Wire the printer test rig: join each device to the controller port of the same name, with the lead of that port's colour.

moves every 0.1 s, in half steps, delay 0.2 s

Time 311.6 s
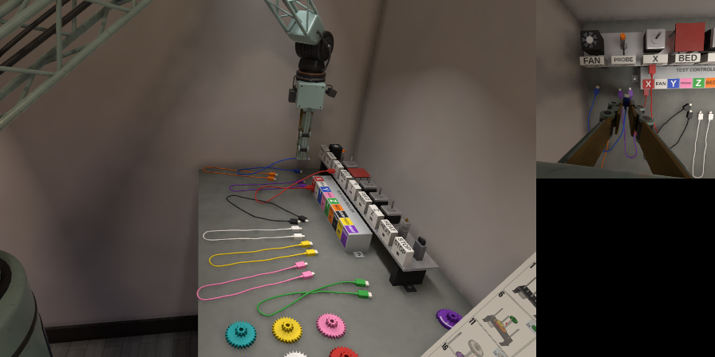C527 R537611517501600502503502400015e471460440

R510510394496486502500
R510522402494488500500
R508554433
R504576470497498500500
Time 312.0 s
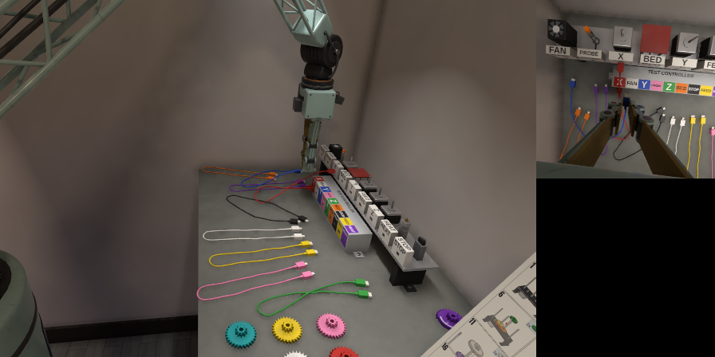C527 R539612495501600502515502401015e473452429

R503580494
R501566499
R507538501
R510522501
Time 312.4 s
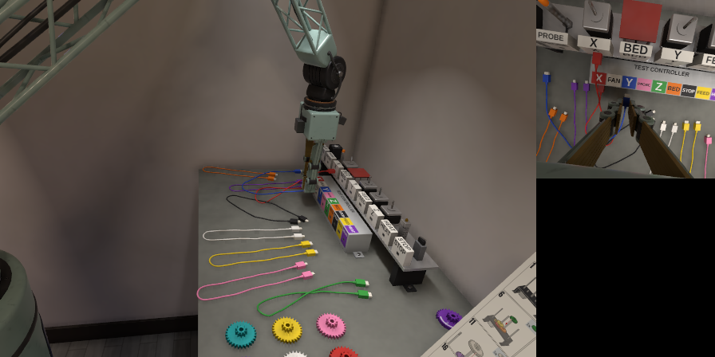C527 R540628489501600500517500401015e479460432

R510506501
R504502501
hold
hold
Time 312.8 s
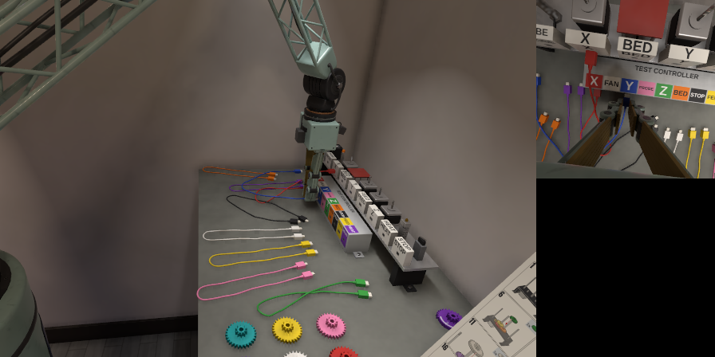C527 R542631489501600500517500401015e480462433

R503500500
R507500501
R510500501
R511500503
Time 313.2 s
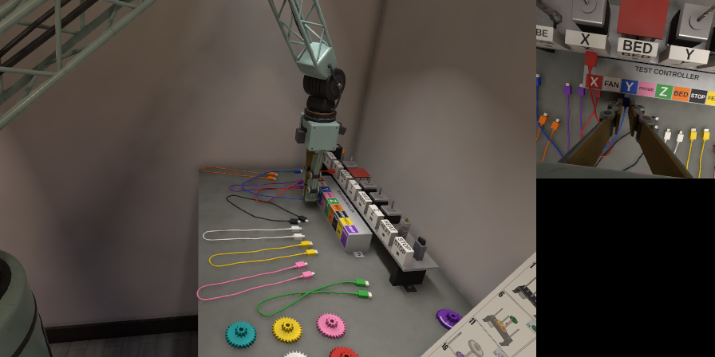C527 R542631489502600500517500401015e480462433

R511500503
R513500504
hold
hold
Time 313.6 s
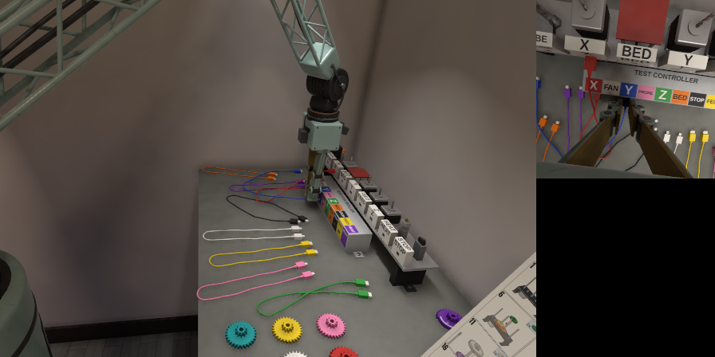C527 R544631490501600500517500401015e481463433

hold
R510502501
R513500501
R514500502
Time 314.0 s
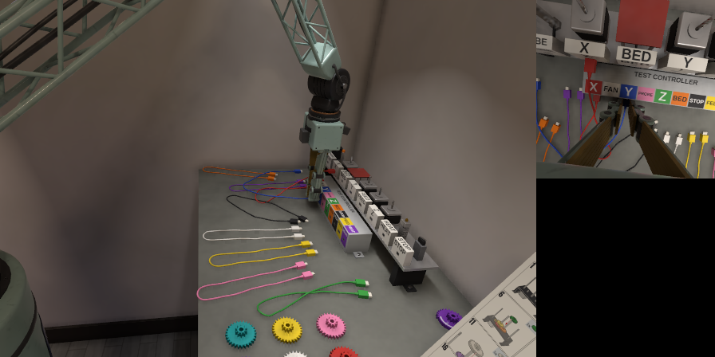C527 R545631490501600500517500401015e482463433

R513502504
R513502504
hold
hold
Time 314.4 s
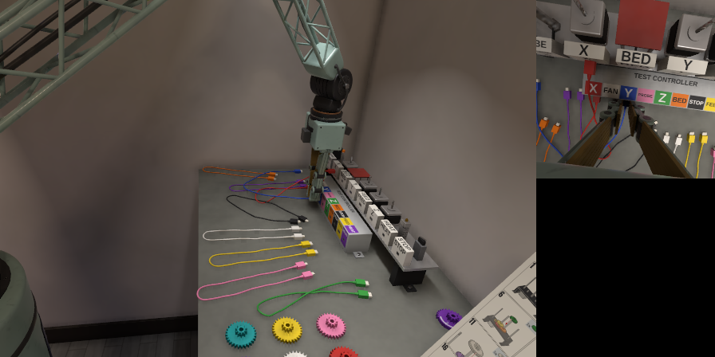C527 R545631490500600500517500401015e482464433

R504502501
R497502500
R496502499
hold
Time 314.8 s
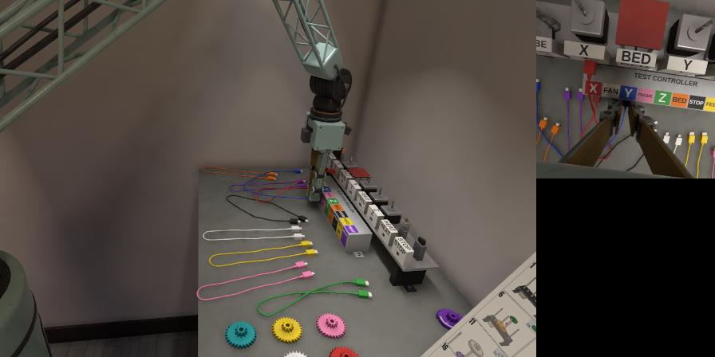C527 R545631490502600501517500401015e482463433

R499500499
hold
R499500499500500500510
R499500499500500500508
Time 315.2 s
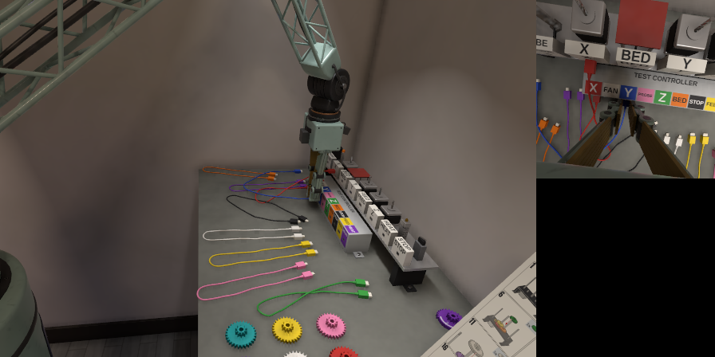C527 R545631490501600500517500401015e482463433

hold
R500500500
hold
hold
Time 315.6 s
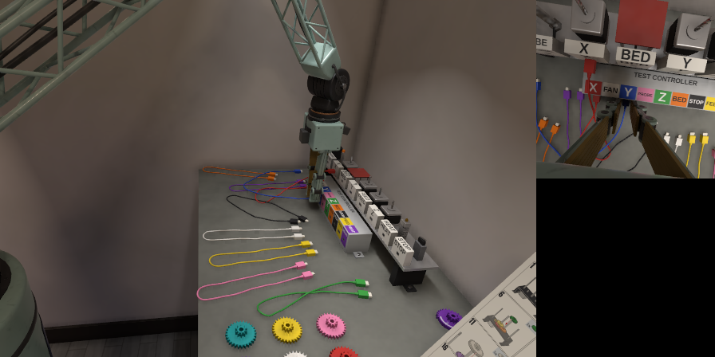C527 R545631490502600501517500401023e481463433

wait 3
R499472501
R497442503500500500508
R495414511
R495414528
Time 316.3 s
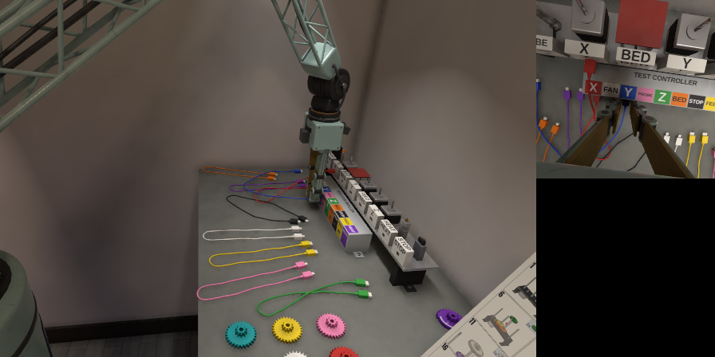C527 R545625490502600501517500401023e480460431

R494436561499498501500
R494460591
R497490608497496503500
R496498612499496501500
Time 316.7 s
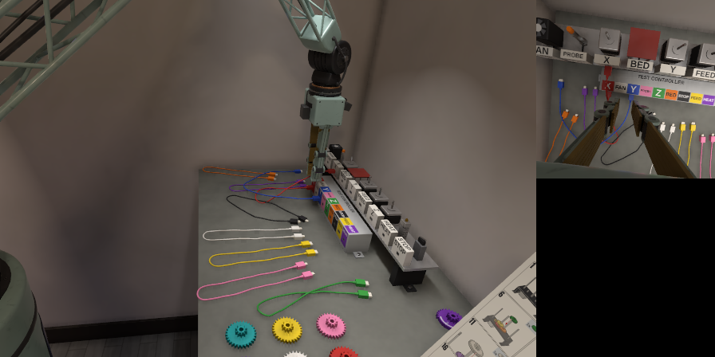C527 R544611501502600501518500402031e474457433

R496504612500496500500
R496504612503496500500
R497506613503496500500
R498512609503496500500
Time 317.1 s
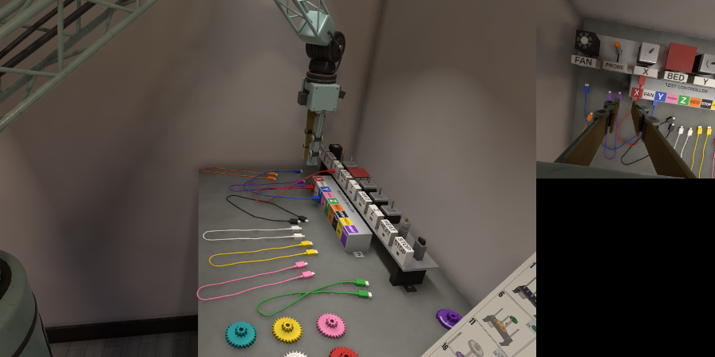C527 R542611520500600498520498402031e474470447

R495522601
R498526584
R500524561
R500518541
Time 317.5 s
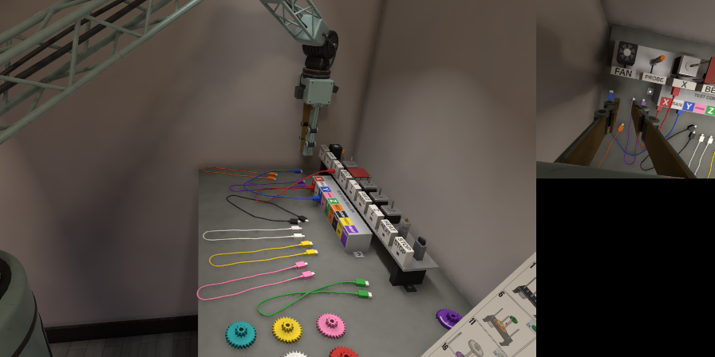C527 R542614543500600498522498403031e474486459

R500510520
R500496500497500500500
hold
hold
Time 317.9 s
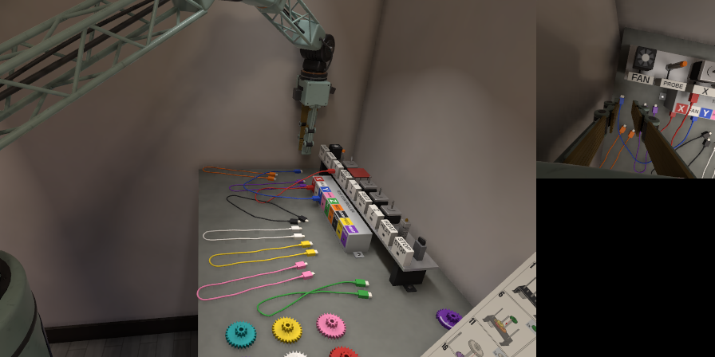C527 R542614546500600500522500402031e474488460

hold
hold
R489518497504502501495
R477538498509504503500
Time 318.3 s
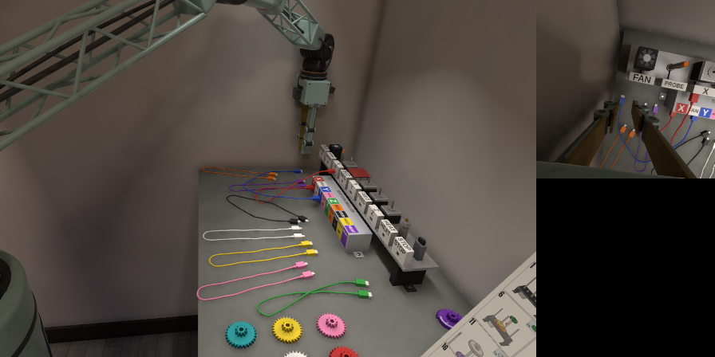C527 R542615547500600499522499402031e474489461

R473562499513506504500
R476572502514506502500
R486570503510504501500
R494558503
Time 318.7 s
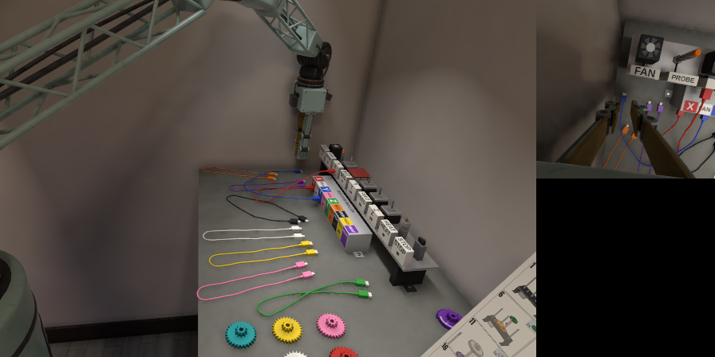C527 R537624547498600505519505402026e474487460

R499544504
R499530501
R500512503
R501504501
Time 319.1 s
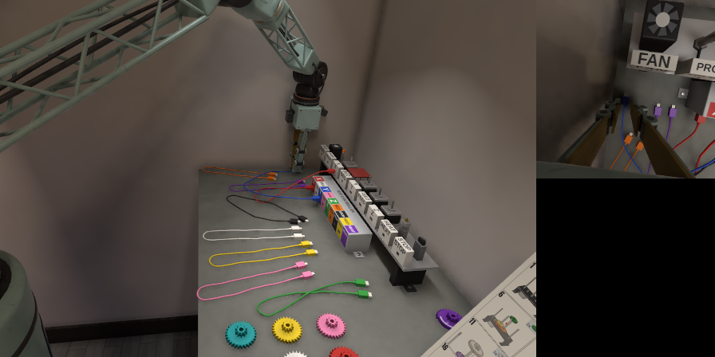C527 R536636548498600508518508402026e475491461

hold
R500500500501500501474
hold
R501500499500500500500
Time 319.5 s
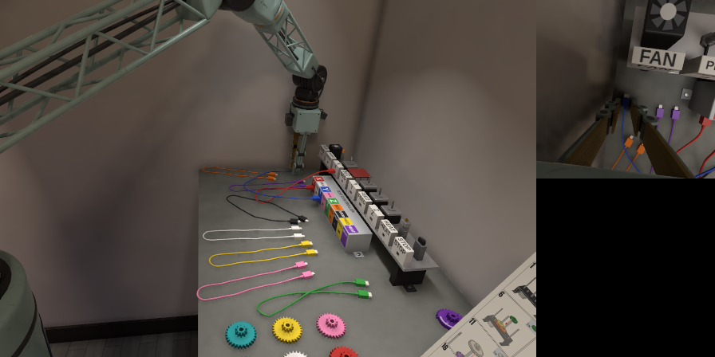C527 R536637548498600508518508402026e475492461

hold
hold
hold
R500474494
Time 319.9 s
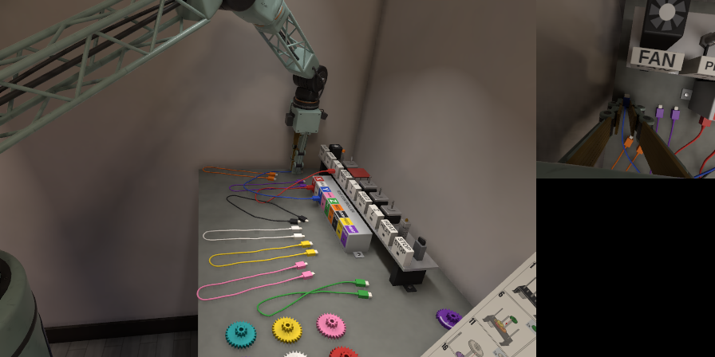C527 R536637548498600508518508402015e476492461

R501444487
R504412479
R506406470497500500500
R510412449494500500500
R515424426494502500500
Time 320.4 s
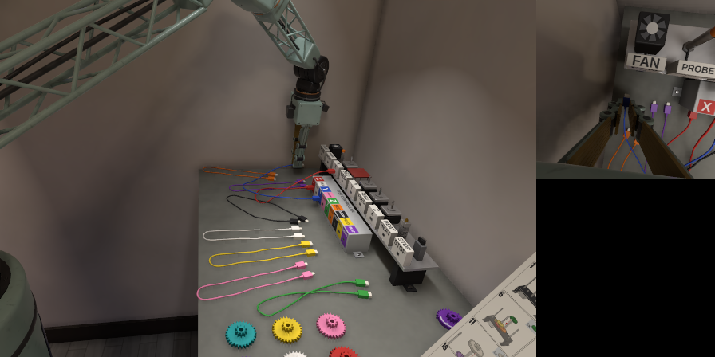C527 R537624545499600509518509402015e473481456

R520454406494502500500
R523480392493500502500
R524498388492500500500
R524498385
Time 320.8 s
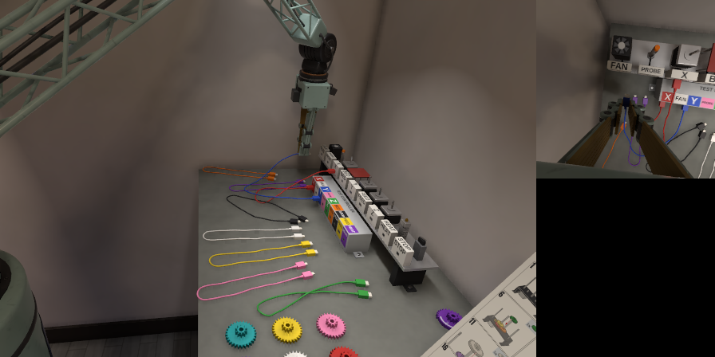C527 R540611529500600507517507402015e473467444

R525498386493500499500
R525500386492500500500
R527504388492502500500
R528506389492502500500
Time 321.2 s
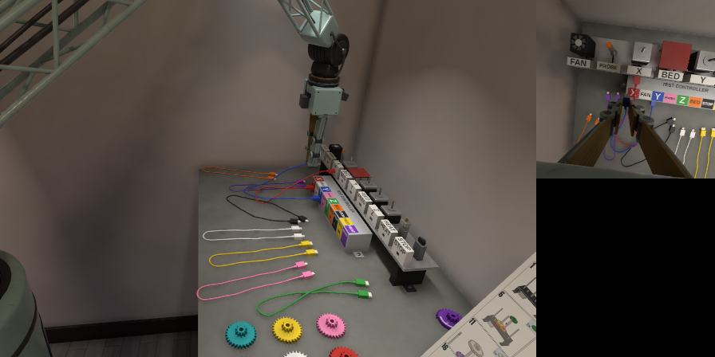C527 R546611503501600504517504402015e476458433

R534512394493500499500
R540518406
R543524425
R543520447
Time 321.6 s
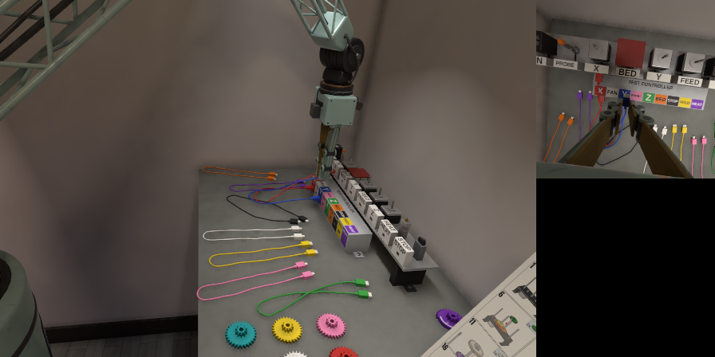C527 R553613481501600501517501401015e481454423

R536512474
R528506494
R516502501
hold
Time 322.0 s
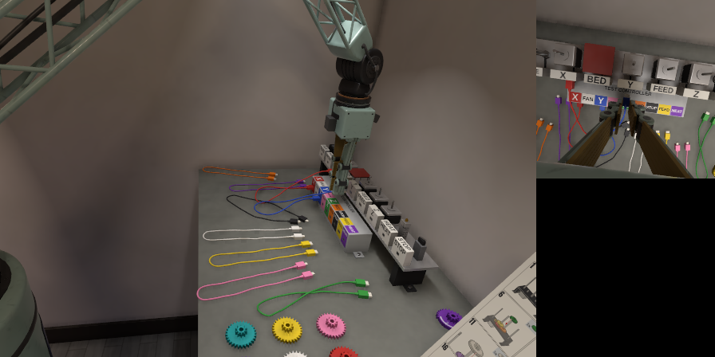C527 R560616474500600500517500401015e486457419

hold
hold
R503500500
R504498501
